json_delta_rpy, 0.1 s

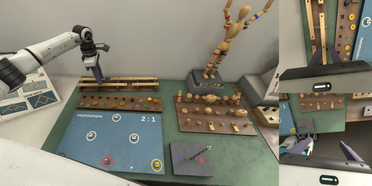R 280 -342 300, 0 0 -100, 0 -100 0, 128. L 563 380 95, 0 -3 -100, -92 -38 1, 39. Base. Head 16 50. Camera 144 21 566, 62 18 -76, 28 -96 0

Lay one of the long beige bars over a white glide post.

{"left": {"position": {"x": 1.7, "y": 2.8, "z": -7.2}, "rotation": {"roll": 0.0, "pitch": 0.3, "yaw": -1.4}}}
